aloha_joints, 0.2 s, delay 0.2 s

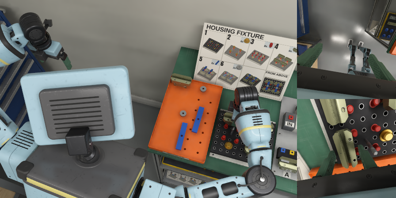R joints 119 63 -86 89 90 -94 -67, 534 -430 83, 0 0 -100, -100 -4 0, 54. L joints 8 134 51 99 135 -101 41, 414 293 361, 0 0 -100, 0 -100 0, 110. Torso joints 385. Base. Camera -37 -343 1294, 40 22 -89, 35 -93 -8
[0.131, 2.347, 0.888, 1.727, 2.350, -1.756, 0.722, 1.00, 2.073, 1.102, -1.499, 1.548, 1.573, -1.647, -1.164, 0.49, 0.385, 0.000, 0.000, 0.000]

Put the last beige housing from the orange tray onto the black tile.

[0.127, 2.344, 0.886, 1.732, 2.347, -1.751, 0.722, 1.00, 2.125, 1.006, -1.482, 1.516, 1.597, -1.712, -1.098, 0.49, 0.387, 0.000, 0.000, 0.000]
